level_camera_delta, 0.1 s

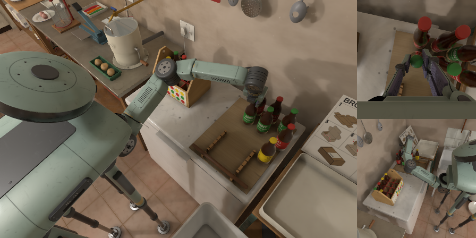R 290 767 646, 23 91 36, 84 0 -55, 27. Base. Camera 945, -7 81 59, 100 8 0

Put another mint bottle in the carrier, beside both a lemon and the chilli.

R500488500500500500473
